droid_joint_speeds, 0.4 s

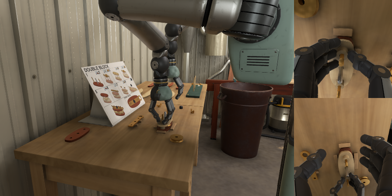R joints 114 24 -120 118 -63 13 -13, 440 -101 121, -3 0 -100, -97 -23 3, 61, tips 0 -40 145, 23 39 147, 0 39 147, -23 39 147. L joints 101 19 -116 118 -65 2 20, 396 62 54, -5 -1 -100, 97 23 -5, 17, tips 0 17 145, 23 -13 146, 0 -18 147, -23 -13 145. Torso joints 766. Base. Camera -8 820 361, 52 -82 -24, -85 -53 0

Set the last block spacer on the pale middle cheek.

[0.00, 0.00, 0.01, 0.01, 0.00, 0.00, 0.01, 0.51, 0.000, 0.000, 0.000, 0.000, 0.000, 0.000, 0.000, 0.000, 0.000, 0.000, 0.000, 0.000, 0.01, 0.00, 0.00, 0.00, 0.00, 0.01, 0.00, 0.85, 0.000, 0.015, 0.004, 0.000, -0.004, 0.001, 0.000, -0.019, 0.005, 0.000, -0.003, 0.000, 0.000, 0.000, 0.000, 0.000]
